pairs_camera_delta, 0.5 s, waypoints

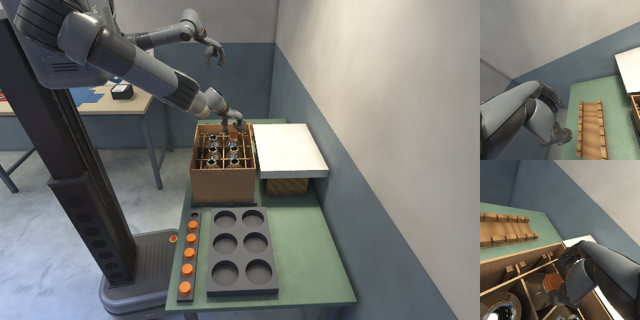R -34 -141 1195, 0 79 61, 84 -34 43, 50, tips 16 14 124, 27 81 125, 6 80 125, -13 40 66. L -121 -465 1224, -1 79 61, -79 37 -48, 44, tips 17 -16 124, 26 -77 124, 6 -77 125, -13 -40 66. Base. Camera 832, 1 -79 -61

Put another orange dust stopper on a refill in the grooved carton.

R: position x=-34 y=+38 z=-102 rotation rx=-0.7 ry=+11.2 rz=+9.6 grip=+7 thumb thumb_x=+0 thumb_y=-4 thumb_z=+0 index index_x=+1 index_y=+3 index_z=+0 middle middle_x=+0 middle_y=+4 middle_z=+0 ring ring_x=+0 ring_y=+0 ring_z=+0 | L: position x=+0 y=+0 z=-1 grip=+1 thumb thumb_x=+0 thumb_y=+0 thumb_z=+0 index index_x=+0 index_y=+0 index_z=+0 middle middle_x=+0 middle_y=-1 middle_z=+0 ring ring_x=+0 ring_y=+0 ring_z=+0 | base forward=+0 left=+0 turn_left=+0.0
